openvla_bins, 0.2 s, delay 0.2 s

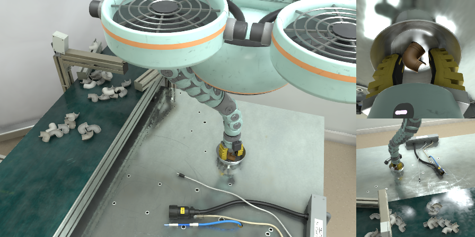R 221 150 1428, 5 78 63, 95 -23 22, 43. Camera 1107, -1 -73 -68

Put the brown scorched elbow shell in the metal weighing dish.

129 126 126 128 128 128 130
